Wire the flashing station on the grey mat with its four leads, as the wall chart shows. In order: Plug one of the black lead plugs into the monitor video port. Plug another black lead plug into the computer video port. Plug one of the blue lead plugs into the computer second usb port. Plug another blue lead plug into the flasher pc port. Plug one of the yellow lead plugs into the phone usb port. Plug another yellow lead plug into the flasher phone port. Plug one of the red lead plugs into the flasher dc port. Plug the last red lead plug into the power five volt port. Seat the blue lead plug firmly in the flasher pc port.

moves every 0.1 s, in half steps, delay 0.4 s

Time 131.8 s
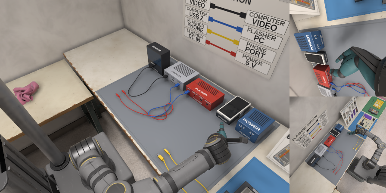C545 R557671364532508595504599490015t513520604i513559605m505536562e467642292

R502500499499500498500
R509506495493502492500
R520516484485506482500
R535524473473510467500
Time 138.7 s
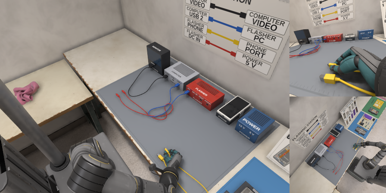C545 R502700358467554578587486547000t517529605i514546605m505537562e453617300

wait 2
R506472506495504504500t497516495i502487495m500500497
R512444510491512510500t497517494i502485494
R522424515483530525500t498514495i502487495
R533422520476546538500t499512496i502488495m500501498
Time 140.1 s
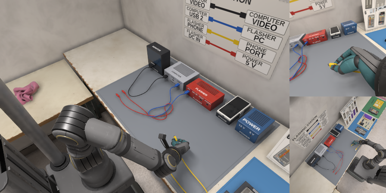C545 R513685364477558578596527509000t516531604i514546605m505538553e442600326

R599508552519572565500
R597516550525570563500
R592524550532570561500
R587530547537570557500
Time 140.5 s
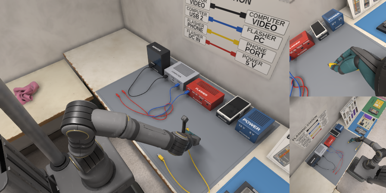C545 R527683371485553584578558477000t516531604i515546605m505538553e445600330

R580536546542570553500t501516494
R571538545547568549500
R561540540541556538500
R550536533533544526500
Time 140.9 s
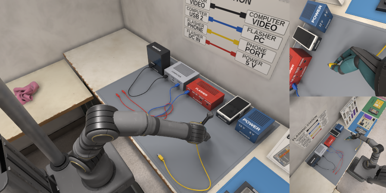C545 R542685378502539592544582464000t516531604i515546605m505538553e458605330

R533526522520526514500
R517514513511514507500
Rt501513495i502486494
Rt500508497i500491496
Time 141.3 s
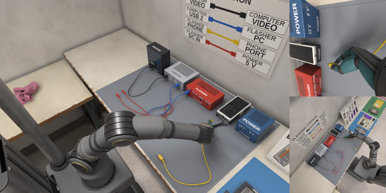C545 R553690385525522594512596475000t517532604i515546605m505538553e469613330

Rt500506498i500493497
hold
hold
R516504509504502505500t500507498
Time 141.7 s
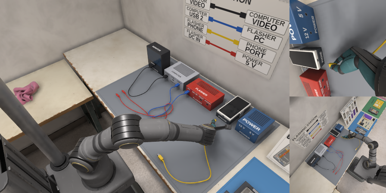C545 R557692387532517593506598480000t517531604i515546605m505538553e473616330

R533508520507502513500
R542512528510504516500
R542514529510504516500
R537512525507504513500t500510497i501491497
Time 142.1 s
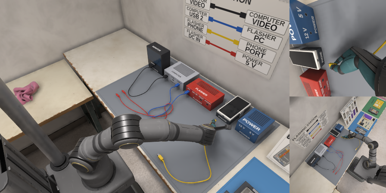C545 R557692387533517593506598480000t517531604i514547605m505538553e473616330

R531508521t500512496i502489496
Rt500513495i502487495
Rt500511496i502489496
Rt499507498i501492498
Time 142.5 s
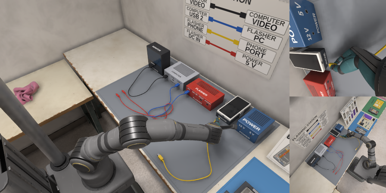C545 R562694390533515593499599484000t518531605i514547605m505538553e478621333

Rt499506498i501492497
hold
hold
hold
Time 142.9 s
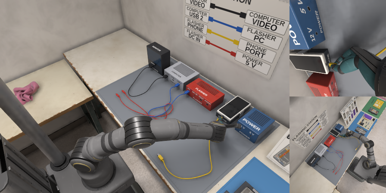C545 R565695392533515593496599486000t518532604i514547605m505538553e481625335

hold
R504496501495498491500
R509494501490498484500
R510494503490498484500
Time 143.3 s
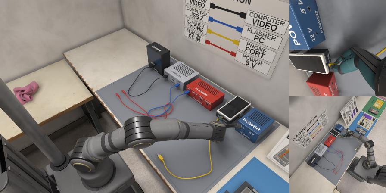C545 R565695392534515593496599486000t518531605i514546605m505538553e481625335

hold
R503500503
R501502504
hold
R500504506
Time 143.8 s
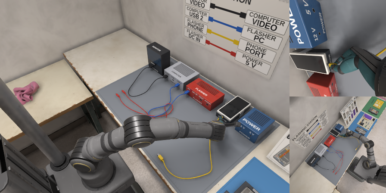C545 R566694393534516593501598482000t518531605i514546605m505538553e481624335

Rt499510497i501491497
R502504506t500512496i502489496
Rt500514495i502487495
R505500502503500501500t501515494i503485493
